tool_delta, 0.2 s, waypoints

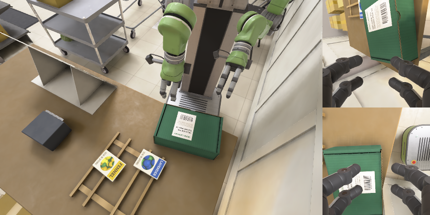R 38 489 392, 0 100 -1, 29 1 96, 44, tips 19 -30 146, 18 30 147, -18 30 147, -18 -30 147. L 234 498 389, -35 59 -73, 34 80 49, 40, tips 18 28 147, 18 -28 147, -18 -28 147, -18 28 147. Base. Camera 1460, 0 84 54, 100 0 0

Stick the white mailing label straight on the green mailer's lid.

R501502501t500500500i500500500m500500500r500500500 L501500499500500500500t500499500i500500500m500500500r500500500 B500500500
